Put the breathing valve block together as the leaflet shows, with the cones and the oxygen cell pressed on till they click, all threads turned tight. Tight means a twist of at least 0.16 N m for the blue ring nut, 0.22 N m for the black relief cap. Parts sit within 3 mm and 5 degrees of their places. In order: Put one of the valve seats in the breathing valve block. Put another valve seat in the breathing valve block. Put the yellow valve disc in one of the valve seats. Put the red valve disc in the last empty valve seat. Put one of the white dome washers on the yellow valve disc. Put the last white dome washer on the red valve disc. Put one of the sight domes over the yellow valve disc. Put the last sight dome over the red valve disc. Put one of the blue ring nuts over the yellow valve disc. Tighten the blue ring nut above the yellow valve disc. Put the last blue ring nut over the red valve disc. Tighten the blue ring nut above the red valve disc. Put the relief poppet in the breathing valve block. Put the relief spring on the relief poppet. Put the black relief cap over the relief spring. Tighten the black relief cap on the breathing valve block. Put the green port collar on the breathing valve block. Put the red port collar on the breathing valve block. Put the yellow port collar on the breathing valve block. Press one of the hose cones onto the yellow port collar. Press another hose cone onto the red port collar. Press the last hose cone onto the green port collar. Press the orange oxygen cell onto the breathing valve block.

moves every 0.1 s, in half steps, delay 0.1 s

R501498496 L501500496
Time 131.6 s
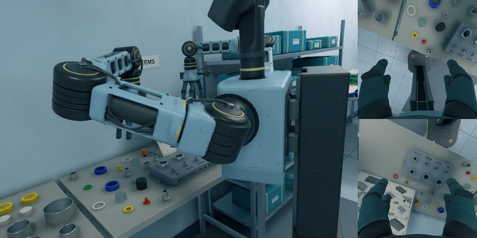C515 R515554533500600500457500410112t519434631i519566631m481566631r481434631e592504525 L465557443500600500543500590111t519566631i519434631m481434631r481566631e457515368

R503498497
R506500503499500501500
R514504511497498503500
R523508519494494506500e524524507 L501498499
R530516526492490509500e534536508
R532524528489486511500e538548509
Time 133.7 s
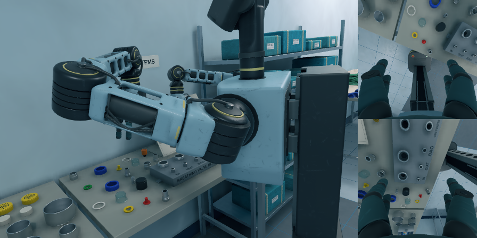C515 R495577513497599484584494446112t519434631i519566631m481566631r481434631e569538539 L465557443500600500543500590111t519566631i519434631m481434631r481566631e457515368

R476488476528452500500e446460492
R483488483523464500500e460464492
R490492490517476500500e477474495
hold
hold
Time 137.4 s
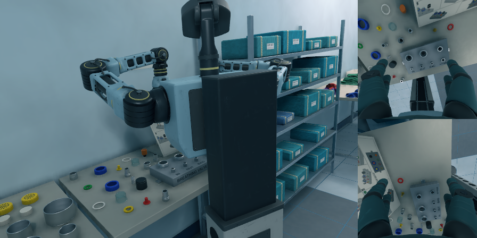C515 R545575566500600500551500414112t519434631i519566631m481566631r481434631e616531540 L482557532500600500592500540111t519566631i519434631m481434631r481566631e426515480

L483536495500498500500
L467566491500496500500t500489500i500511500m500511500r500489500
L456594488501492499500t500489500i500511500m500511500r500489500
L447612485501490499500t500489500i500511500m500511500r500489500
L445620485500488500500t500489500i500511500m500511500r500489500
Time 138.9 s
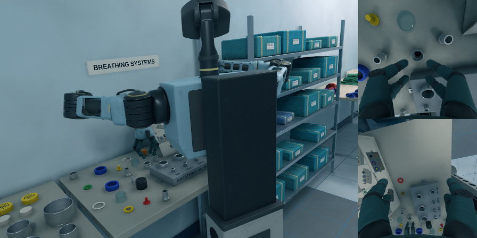C515 R545575566500600500551500414112t519434631i519566631m481566631r481434631e616532540 L455616526500600500583500555035t519526630i519475630m481475630r481525630e411540467

Lt500503501
L500500497500498500500
hold
hold
L508500500
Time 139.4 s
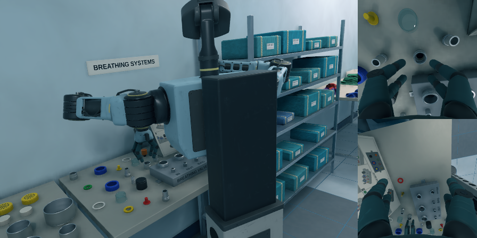C515 R545575566500600500551500414112t519434631i519566631m481566631r481434631e616532540 L455617526500600500583500556045t519531631i519469631m481469631r481530631e411541467

L516502501
L516510501
L508520500
L503534497
L500542497
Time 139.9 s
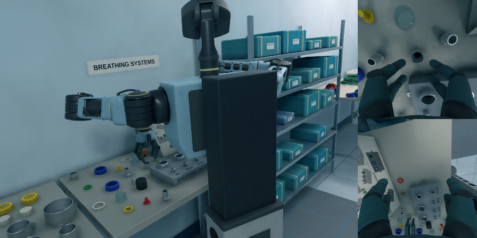C515 R545575566500600500551500414112t519434631i519566631m481566631r481434631e616532540 L457619527500600500583500556045t519531631i519469631m481469631r481531631e412542469

L500542497
L500536497
hold
L501510499
hold
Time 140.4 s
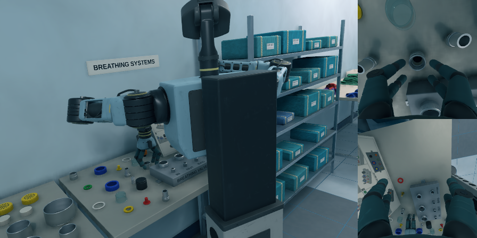C515 R545575566500600500551500414112t519434631i519566631m481566631r481434631e616532540 L457626526500600499583500556045t519531631i519469631m481469631r481531631e412545470

Lt500495500i500505500m500505500r500494500
hold
Lt500495500i500506500m500506500
Lt500495500i500506500m500506500r500494500
Lt500495500i500506500m500506500r500494500
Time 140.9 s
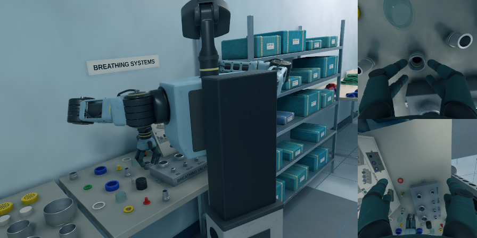C515 R545575566500600500551500414112t519434631i519566631m481566631r481434631e616532540 L457626527500600500583500556035t519526631i519474631m481474631r481525631e412545470

Lt500495500i500506500m500506500r500494500
Lt500499500i500501500m500506500r500494500
Lm500506500r500494500
Lm500506500r500494500
Li500501499m500506500r500494500
